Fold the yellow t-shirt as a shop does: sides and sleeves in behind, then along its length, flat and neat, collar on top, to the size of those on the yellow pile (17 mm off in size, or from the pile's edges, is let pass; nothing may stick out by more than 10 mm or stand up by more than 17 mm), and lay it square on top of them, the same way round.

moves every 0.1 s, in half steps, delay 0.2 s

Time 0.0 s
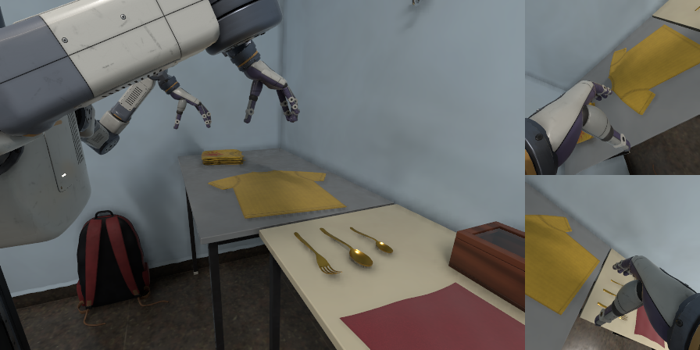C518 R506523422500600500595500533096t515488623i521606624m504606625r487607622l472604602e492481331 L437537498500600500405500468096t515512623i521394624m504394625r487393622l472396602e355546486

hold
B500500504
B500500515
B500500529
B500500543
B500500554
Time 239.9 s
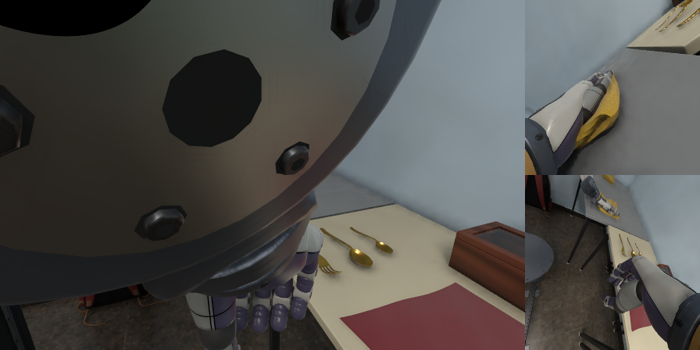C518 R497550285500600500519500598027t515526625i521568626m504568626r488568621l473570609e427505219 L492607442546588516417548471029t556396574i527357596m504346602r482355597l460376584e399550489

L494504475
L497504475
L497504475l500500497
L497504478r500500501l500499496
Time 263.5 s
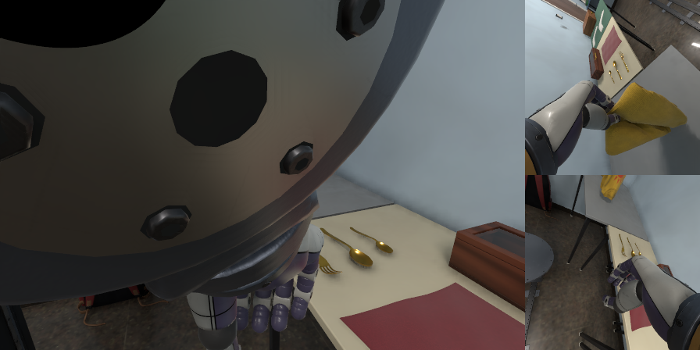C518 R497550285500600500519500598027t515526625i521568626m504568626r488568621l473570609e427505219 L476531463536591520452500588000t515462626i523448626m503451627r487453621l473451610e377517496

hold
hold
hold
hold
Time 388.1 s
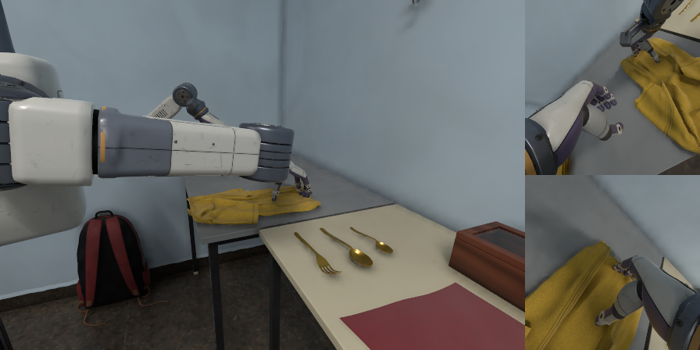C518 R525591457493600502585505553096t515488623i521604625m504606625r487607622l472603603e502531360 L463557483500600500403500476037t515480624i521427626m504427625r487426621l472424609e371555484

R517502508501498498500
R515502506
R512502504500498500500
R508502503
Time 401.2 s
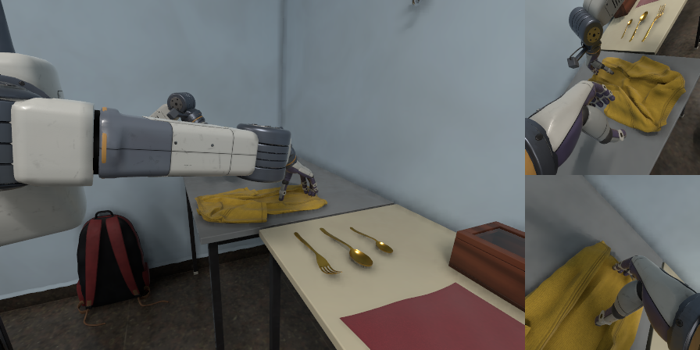C518 R530591459495600503584503554096t515488623i521604625m504606625r487607622l472603603e501532362 L461565461500600500403500524064t515493624i521414626m504413625r487413621l473411609e369560482

L497520465500530500500
L495520466500530500500
L497522468497530500500
L497524468497530500500
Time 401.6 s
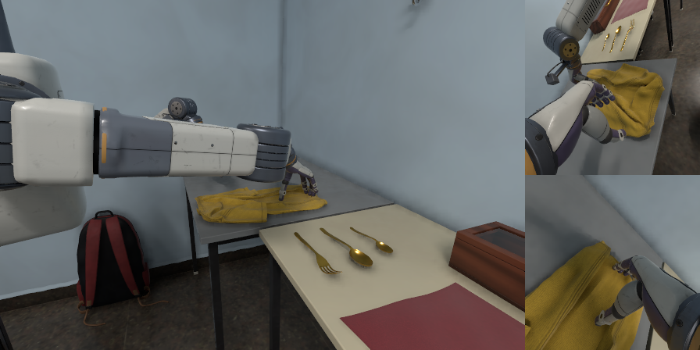C518 R530591459495600503584503554096t515488623i521604625m504606625r487607622l472603603e501532362 L460569453500600501411500545064t515493624i521414626m504413625r487413621l473411609e370562481

L496522472500530500500
L497522475500530500500
L498522476500530500500
L500522477500528500500
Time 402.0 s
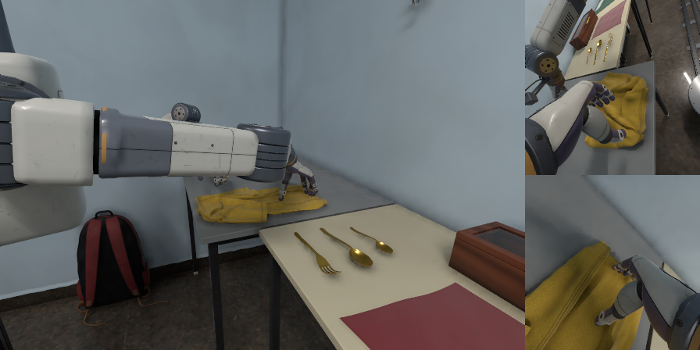C518 R530591459495600503584503554096t515488623i521604625m504607625r487607622l472603603e501532362 L459574447500600500422500562064t515493624i521414626m504413625r487413621l473411609e371563479

L498522479500526500500
L499522482500526500500
L499522484500526500500
L498522486500526500500
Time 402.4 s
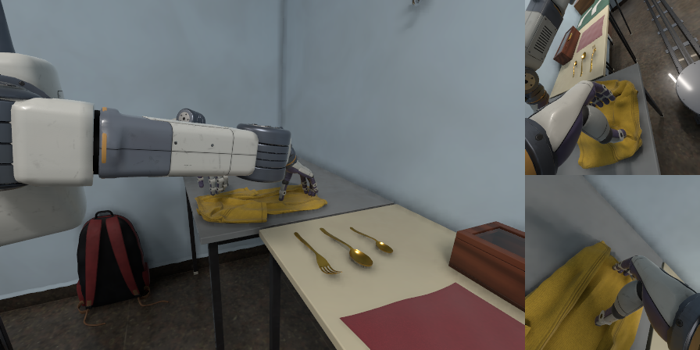C518 R530591459495600503584503554096t515488623i521604625m504607625r487607622l472603603e501532362 L458579442500600500438500579064t515493624i521414626m504413625r487413621l473411609e374565478

L498520489500524500500
L500518490500522500500
L500518490500518500500
L499516492499514502500
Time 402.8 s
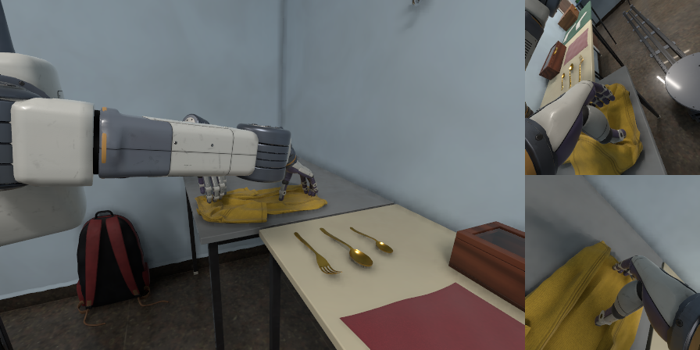C518 R530591459495600503584503554096t515488623i521604625m504607625r487607622l472603603e501532362 L458583440500600500452500588064t515493624i521414626m504413625r487413621l473411609e376566477

L499516494
L501514496500502500500
L500516497
Rm500499499 L500518500
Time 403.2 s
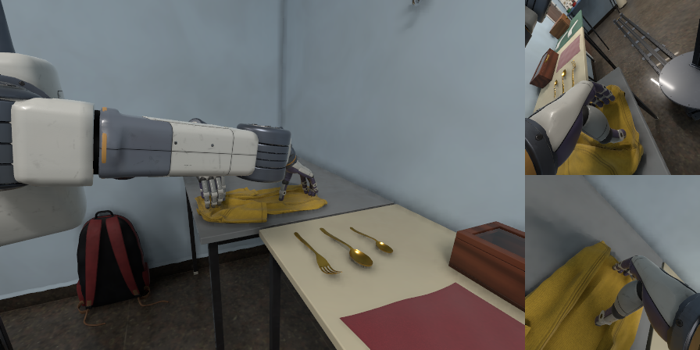C518 R530591459495600503584503554096t515488623i521604625m504607625r487607622l472603603e501532362 L458586438500600500459500591064t515493624i521414626m504413625r487413621l473411609e378567476

L500518500
L500514500
L500510500
Rm500499501 L502508501
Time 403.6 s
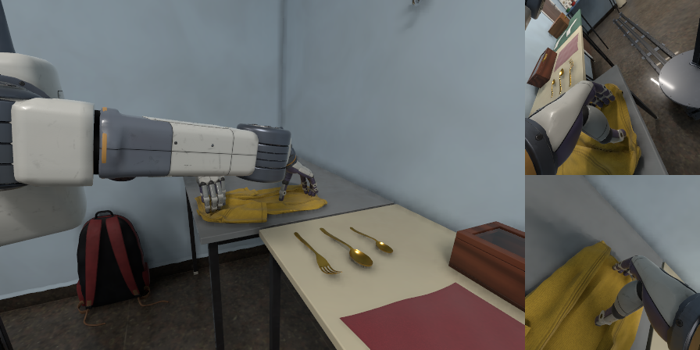C518 R530591459494600503584503554096t515488623i521604625m504606624r487607622l472603603e501532362 L458590438500600500459500591064t515493624i521414626m504413625r487413621l473411609e376569475

L502506501
L500504500
L497502500
Rm500500501 L496502499
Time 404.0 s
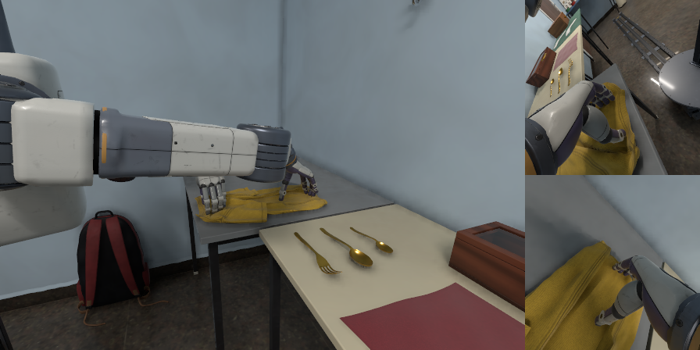C518 R530591459494600503584503554096t515488623i521604625m504606625r487607622l472603603e501532362 L458591438500600500459500591064t515493624i521413626m504413625r487413621l473411609e376569475

L494502498
L490500497
L486500495i499500500
L486502495
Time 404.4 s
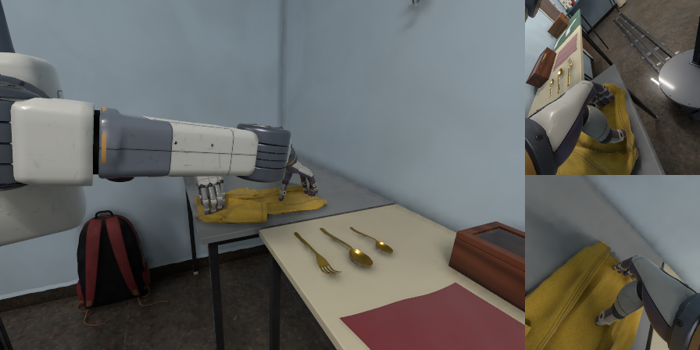C518 R530591459495600503584503554096t515488623i521604625m504606626r487607622l472603603e501532362 L457591437500600500459500591064t515493624i521413626m504413625r487413621l473411609e375569475

L485502496
L485500496
L486502495i501500500
L488502496
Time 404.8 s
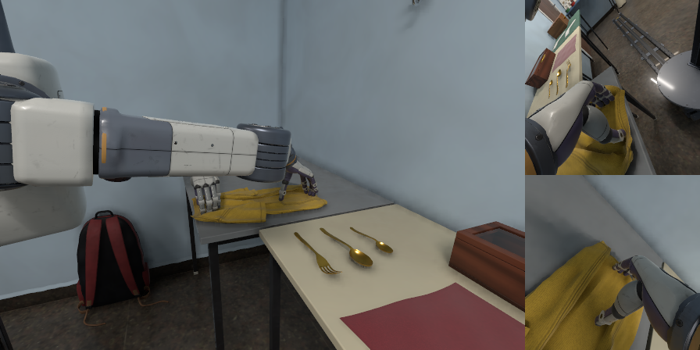C518 R530591459495600503584503554096t515488623i521604625m504606626r487607622l472603603e501532362 L453591436500600500459500591065t515493624i520413626m504413625r487413621l473411609e372569475

L492500497
L496500499
hold
hold
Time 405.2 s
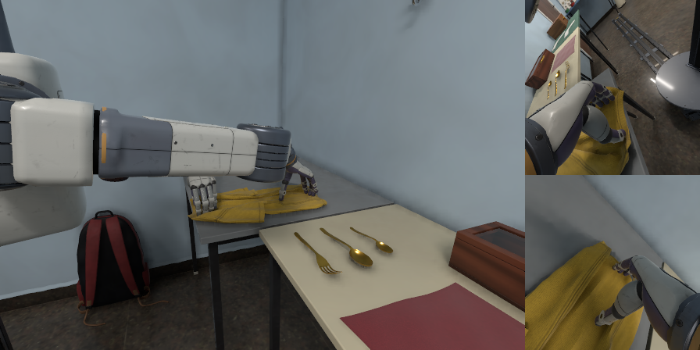C518 R530591459495600503584503554096t515488623i521604625m504606626r487607622l472603603e501532362 L452591435500600500459500591065t515493624i521413626m504413625r487413621l473411609e370569475

L500502500
Rm500500499
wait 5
Rm500500501 Li500501500
hold
hold
Lm500501500
hold
hold
hold
hold
Li499500500
hold
hold
hold
Lm501500500
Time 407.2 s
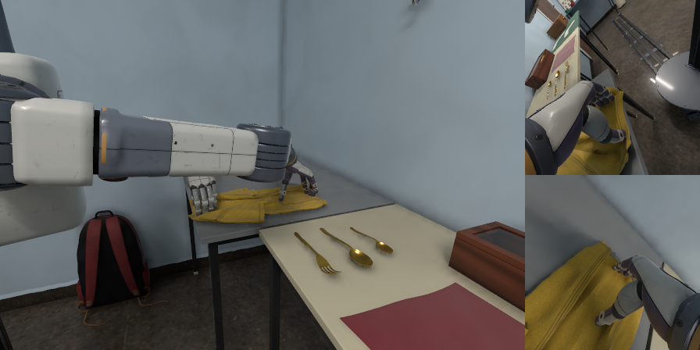C518 R530591459495600503584503554096t515488623i521604625m504606625r487607622l472603603e501532362 L451591435500600500459500591064t515493624i520414625m504414625r487413621l473411609e370569475

Li501500500
hold
hold
hold
hold
Li500500499m499499499
hold
Lm499499500
hold
Li500500501m500500501
hold
hold
hold
Lm501501500
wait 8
Lm499500500
hold
hold
hold
hold
hold
Rm500499500 Lm500499500
hold
R500500500 L502498501t500493500i500507500m500507500r500505500l500505500
R500492500 L502486504498498499500t501493500i500503500m500502500
R501484498500498500500e506482499 L504474505495498496500t501482499i500509500m500505500r500505500l500505499
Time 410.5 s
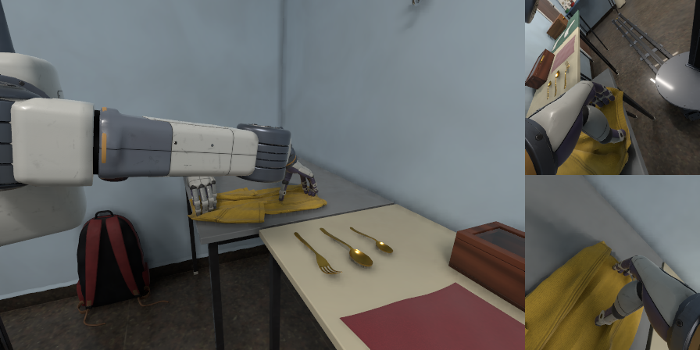C518 R530591459495600503584503554096t515488623i521604625m504606625r487607622l472603603e501532362 L451591435500600500459500591064t515493624i521414625m504413625r487413621l473411609e370569475

R501478498498496499500e505480496 L506466509494496495500t502471494i500514498m501508498r500506500l500505499
R500474497498496499500m500501500 L506464515492496497500t502471493i500517497m501510498r500506500l500505500
R499474494500496500500 L510464520492496497500t499507501i500501500m500504500r500504500l500503500
R500470490500496500500 L515462526492496494500
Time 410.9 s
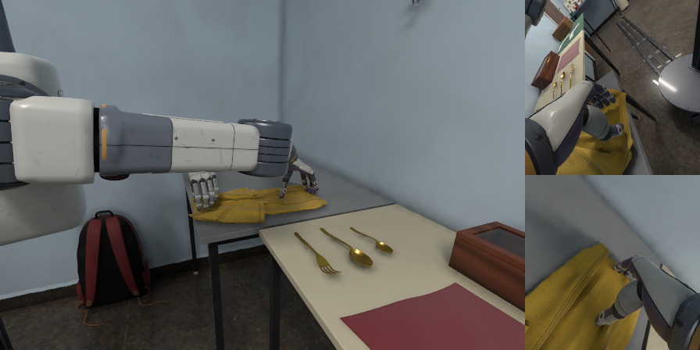C518 R530588459495600502583503556096t515488623i521604625m504606625r487607622l472603603e502528361 L452586437502600496457504590030t516469622i521427625m504422624r487421621l473419609e370568476

R501468486498496499500 L516464532492494494500i500492502
R501478488498496499500 L512474527492496497500t500508501
R499492494500498500500
L503498502500500500500
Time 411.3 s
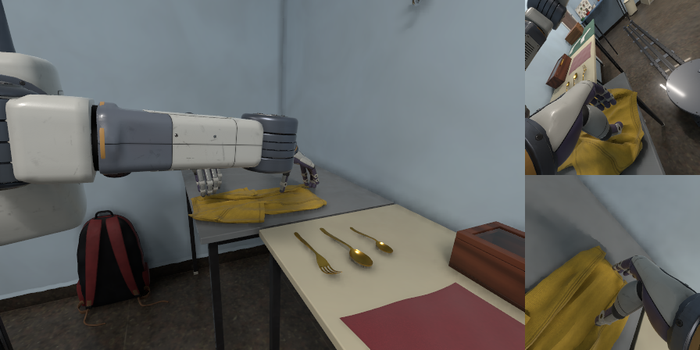C518 R530581457496600501581503558096t515488623i521604625m504607625r487607622l472603603e504526358 L455578443506599491454511588042t515481624i521425625m504424625r487423621l473421609e371565478

R500500500
hold
hold
R500500500
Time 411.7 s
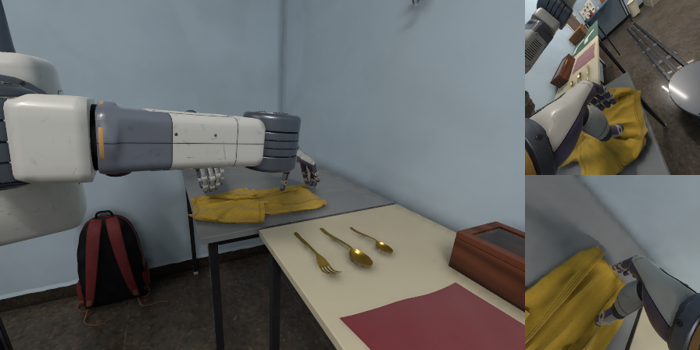C518 R530581456496600501581503559096t515488623i521604625m504607625r487607622l472603603e504526358 L456577443506599490454512588043t515482624i521424626m504424625r487423621l473421609e371565478

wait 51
Rt500502501i500499500m500499500r500499500l500499501 L500498503
R500492493t500518502i500488501m500488500r500488500l500490505 L506494515498498499500
R500482487500498500500t500517501i500489500 L514490528495498496500
R500474480500496497500i500492499m500488500r500489499l500491504 L518486539492496497500
R501472476500496497500t500509499i500493499m500488500r500489500l500489502 L522484544492496497500
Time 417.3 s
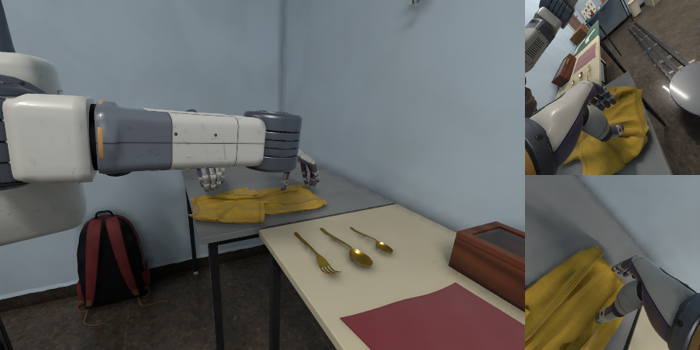C518 R530579455496600501581503559079t515501625i521593626m504597625r487597622l472596607e505525356 L457576446508599488454514588043t515482624i521424626m504424625r487423621l473421609e372565478

R501470473500496500500t500513500i500489500m500488500r500488500l500489501 L524484548494496495500
R499470469500496500500t500508500i500488500m500488500r500488500l500491501 L526488552492494494500
R501468463498494499500t500505500i500489500m500489500r500489500l500494500 L529490555491494496500
R500468460498494499500t500503500i500495500m500495500r500495500l500496500 L531490556491494496500
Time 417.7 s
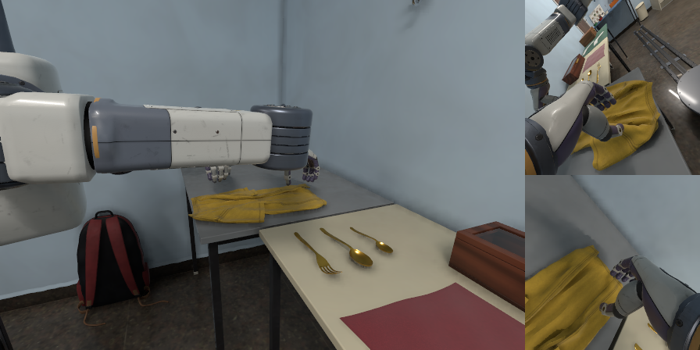C518 R530573449497600501579502561054t515514624i521582625m504583625r487584622l472583609e509522349 L463573456511598483451521585043t515482624i521424626m504424625r487423621l473421609e375563479

R501468456498494499500i500497500m500496500r500496500 L529494555490494493500
R501472453i500498500m500499500 L530498553490494493500
R500472450500496500500t501509499i500494499m500496499e515478446 L530502550492494494500
R500474450500494500500t500503500i500498500m500499500e514478448 L529502547492494494500
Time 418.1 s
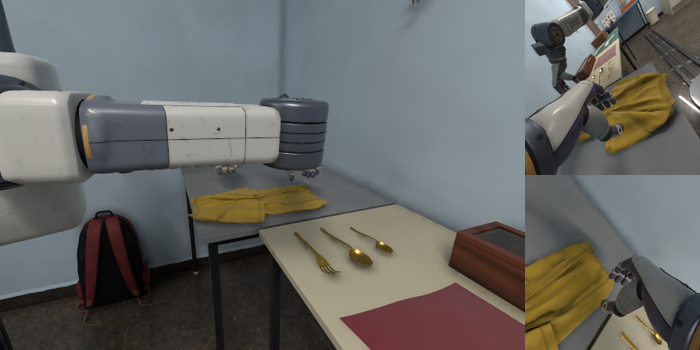C518 R530566439498600501576501565045t515517624i521576625m504577625r487577622l472579609e513519339 L469571468516596476449529581043t515482624i521424626m504424625r487423621l473421609e380561479

R502476451498494499500t500499500i500501500e512488451 L527506543492494494500
R501478448498496499500e509492449 L526510542492494494500
R502482451498496499500 L523514535492494497500
R501482456500496500500i500501500 L523512533494496495500
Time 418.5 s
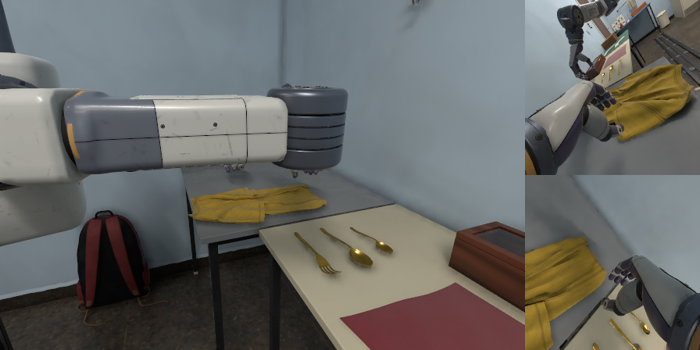C518 R530561428499600500574500567042t515519624i521575625m504576625r487577622l472579609e515516328 L475572478522593470447537576043t515482624i521424626m504424625r487423621l473421609e386560479

R502486461500496500500 L519510527495496496500
R503490467 L516510522495496496500
R500494480 L508506513
L502504504
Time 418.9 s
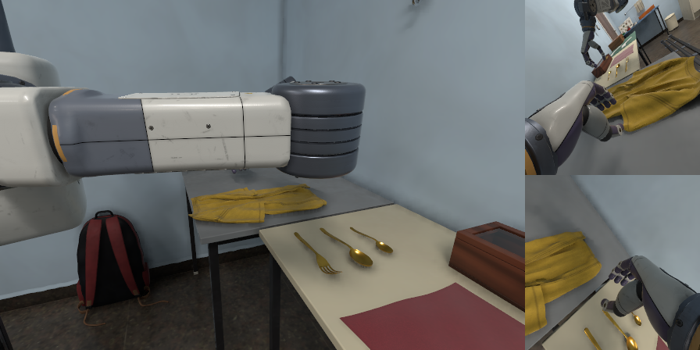C518 R531558420500600500572500569044t515517624i521576625m504576625r487577622l472579609e516515319 L480575484525591466445542573043t515482624i521424626m504424625r487423621l473421609e391559478

R500500500
hold
R500502500500498500500t500505500i500495500m500495500r500495500l500494500 Lt500497500i500503500m500503500r500503500l500503500
R490504500500494500500 L501500498502500501500t500493499i500504499m500501500
R478508499500490500500m500495500r500495500 L502502497505502504500t500498500i500502500m500503500
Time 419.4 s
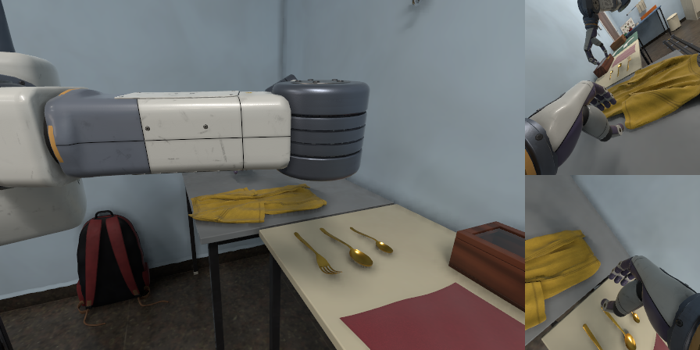C518 R530558419500600500572500569043t515518624i521576625m504576625r487577622l472579609e516515318 L480575484526591466446542572043t515482624i521424626m504424625r487423621l473421609e391559478

R470512500500486500500i500499500m500499500r500497500 L502504494506504505500t500493499i500504499m500501500
R468516499500484500500t501510498i500495499m500497499 L502504494506502505500t500502500i500499500m500499500
R464518498500484500500t500503500i500498500m500499500 L502504494506502505500m500501500
R463518499501482498500t501510498i500494499m500496499 L502504494508504503500i500498501
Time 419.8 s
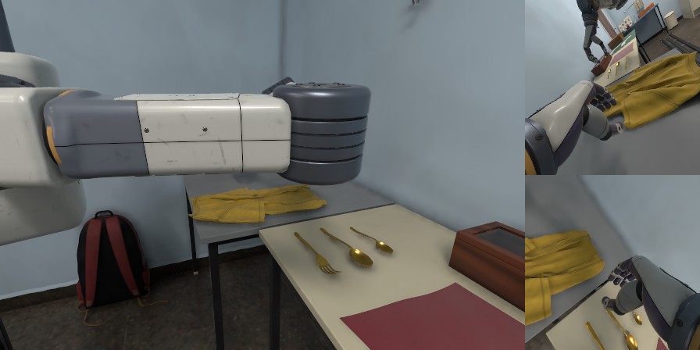C518 R526560419500600500566500575034t515522624i521571625m504571625r488571622l472573609e516516316 L480576483523592469446538575034t515476624i521428625m504426625r487426621l473424609e392558478

R463518499501480498500t499496501i500502500m500501500e500504490 L503506492509504504500
R461522498500478500500 L503508492508504506500
R461524498502478501500i500503501 L503508492510504507500
R463524499502478501500 L502508494511504506500
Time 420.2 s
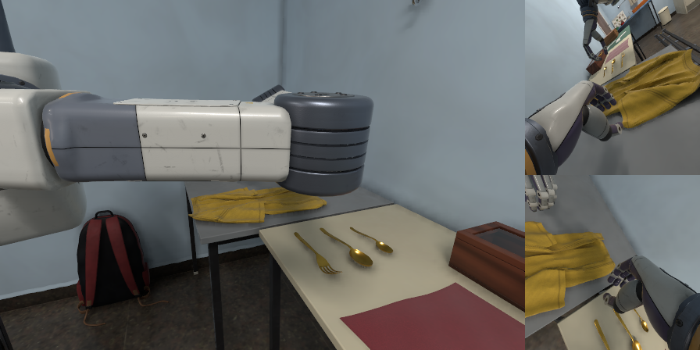C518 R518564418501600501555499584025t516528623i521568625m504569625r488570622l472573609e516518314 L481577482519595474446532578037t515479624i521426626m504427625r487426621l473424609e393557479

R466524499500476500500 L500508493511504506500
R466526499500476500500 L500510493510504507500
R467528500502476501500 L503510492510504507500
R470528500502474501500 L503512492510504507500
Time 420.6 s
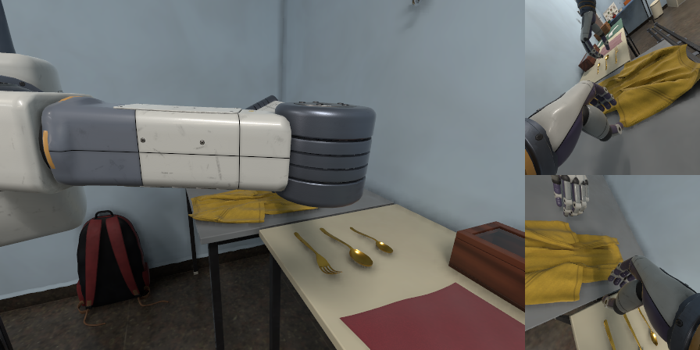C518 R511568418501600501542499591031t515524624i521570625m504570625r488570622l472573609e516520313 L481579481514597480447525581037t515479624i521427626m504427625r487426621l473424609e394557479

R473528499500474500500 L502512494511506506500
R476530499501476498500 L502512494511506506500
R477528500503476500500 L504512495510504507500
R480528500502476501500 L504514495510504507500
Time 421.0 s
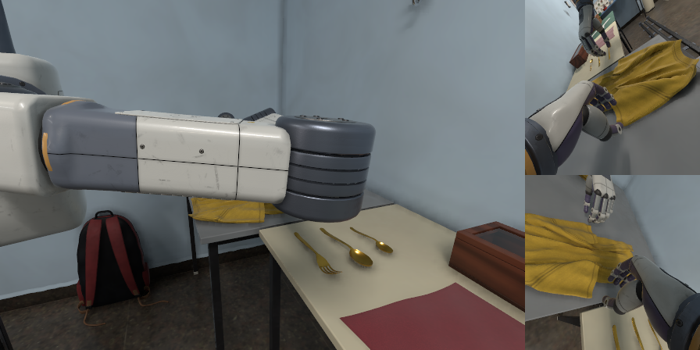C518 R503575418500600502522498598031t515524624i521570625m504570625r488570622l472573609e515525312 L481582480508599488449515585037t515479624i521427626m504427625r487426621l473424609e396556478

R483528500500478500500e500502500 L501512496509504504500
R484528501500480500500e500502500 L500512497508502503500
R487526500500480500500e499510502 L500512497
R490524500500482500500e498514499 L501512498
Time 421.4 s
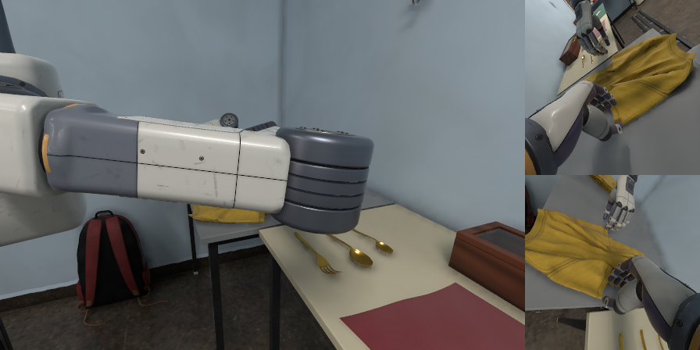C518 R499581418500600503504497600031t515524624i521570625m504570625r488570622l472573609e515526312 L482584479504600495451506587037t515479624i521427626m504427625r487426621l473424609e397555478

R493524500502488501500e498512499 L501512498
R494522501 L501512498
R496520499500498500500 L500510500
R497516500 L500508500
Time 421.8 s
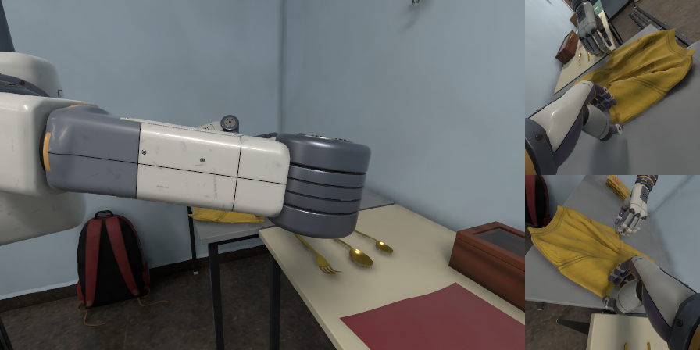C518 R497586418500600503493497600031t515524624i521570626m504570625r488570622l472573609e515529312 L482587479503600495451505587037t515479624i521427626m504427625r487426621l473424609e397556477

R499516502 L500512500
R500516500 L500514500
R500512500 L500514500
R500508500 L500510500
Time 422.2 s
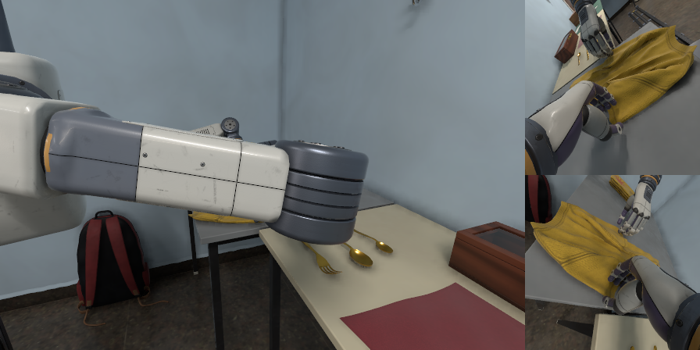C518 R497590418500600503493497600031t515524624i521570626m504570625r488570622l472573609e514531313 L482590479503600496451505587037t515479624i521427626m504427625r487426621l473424609e397557477

R500506500
R500504500 L500502500
hold
hold
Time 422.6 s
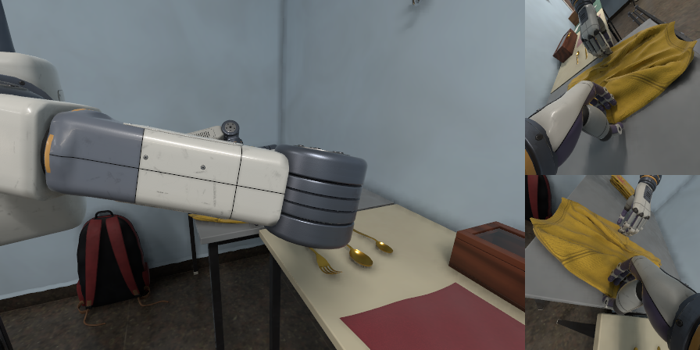C518 R497592418500600503493497600031t515524624i521570625m504570625r488570622l472573609e514531313 L482591479503600495451505587037t515479624i521427626m504427625r487426621l473424609e397557477

hold
Rt500505500i500495500m500496500r500495500l500495500 Lt500496501i500506500m500504501r500504500l500505500
hold
Rt500505500i500494500m500496500r500495500l500495500 Li500507499m500505500r500504500l500505500
Rt500504500i500494500m500496500r500495500l500495500 Lt500495500i500507500m500506500r500504500l500505500
Rt500504500i500494500m500496500r500495500l500495500 Lt500494500i500506500m500506500r500504500l500505500
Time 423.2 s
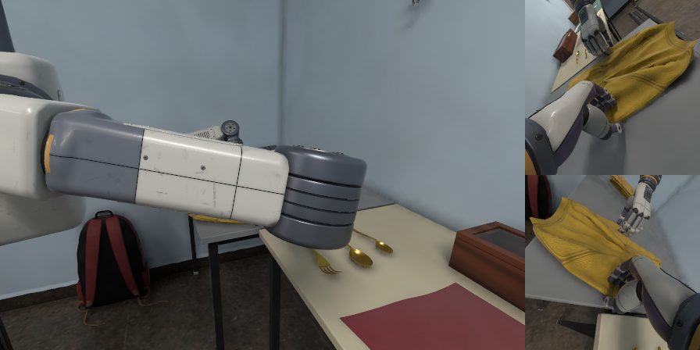C518 R497592418500600503493497600024t515528624i521566626m504567625r488566622l472569609e514532313 L482591479503600495451505587030t515477625i521432626m504430626r487430621l473429609e397557477

Ri500494499m500496500r500495500l501495500 Lt500494500i500505500m500505500r500504500l500505500
Rt500504500i500494499m500496500r500495500l501495500 Lt500495500i500506500m500506500r500504500l500505500
Rt500504500i500495500m500496500r500495500l500495500 Lt500495500i500506500m500506500r500504500l500505500
Rt500504500m500496500r500495500l500495500 Lt500494500i500506500m500506500r500504500l500505500
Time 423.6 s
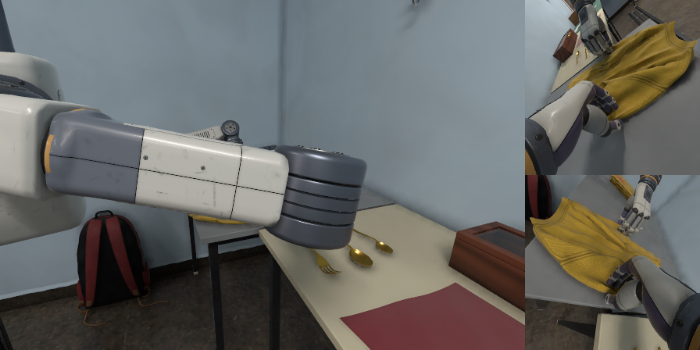C518 R497592418500600503493497600014t515532624i521559625m504562625r488560622l472563609e514532313 L482591479503600495451505587018t515471625i521438626m504437626r487434621l472434609e397557477

Rt500504500i500496500m500496500r500495500l500495500 Lt500494500i500507500m500506500r500504500l500505500
Rt500504500i500494500m500496500r500495500l500495500 Lt500494500i500506500m500506500r500504500l500505500
Rt500505500m500496500r500494500l500495500 Lt500494499i500507499m500506499r500504500l500505500
Rt500505500i500494499m500496500r500494500l500495500 L500502500t500494499i500507498m500506499r500504500l500505500
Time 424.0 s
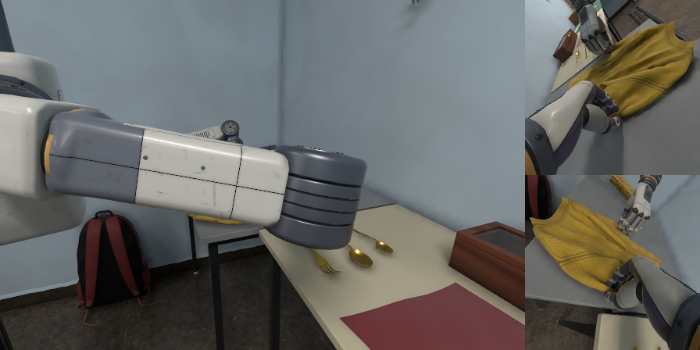C518 R497592418500600503493497600005t515536624i521554626m504557625r487554622l472557609e514531313 L482591479503600495451505587004t515464625i521446626m504444626r487439621l472441609e397557477

Rt500506500i500494498m500496500r500495500l500495500 Lt500493499m500506499r500504500l500505500
Rt500508499m500495500 Lt500497499i500503499m500504500r500506500l500506500
Rt500503499i499497499m500495500 Lt501486495i499509497m501504498r500510500l500505500
Rm500495500 Lt502474489i498516493m501507496
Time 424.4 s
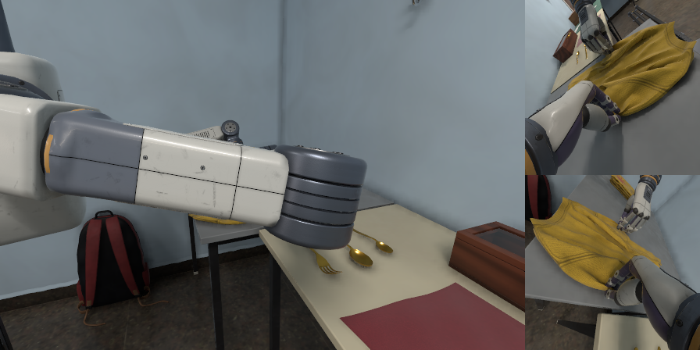C518 R497592418500600503493497600000t515538626i522551626m504553625r487548622l472551609e514531313 L482591479503600495451506587000t515463625i522449626m504449626r487444621l472447609e397557477

Rt501510497i499495498m500498499 Lt503466485i497520491m501508495
Rt503522492i499489496m500496497 L500502500
Rt504532486i498484493m501494495 Lt504468485
Rt505534484i498482492m501492495
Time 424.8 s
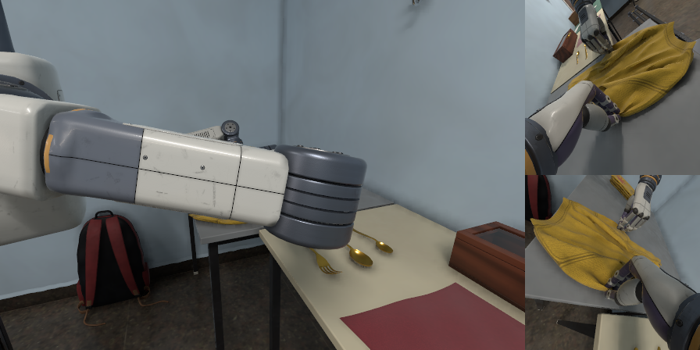C518 R497592418500600503493497600000t514538625i521551626m504550626r487547622l472549609e514531313 L482591479503600495451505587000t515461625i521448626m504450626r487453621l472451609e397557477

Ri496482492
Lt503469485m500508496
hold
hold
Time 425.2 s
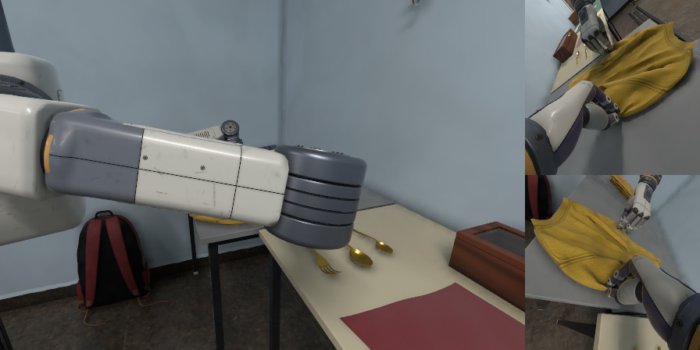C518 R497592418500600503493497600000t514541625i523550626m505552625r487547622l472549609e514531313 L482591479503600496451505587000t516460625i522448626m504450625r487453621l472451609e397557477

Lt503469485m502507496
hold
hold
hold
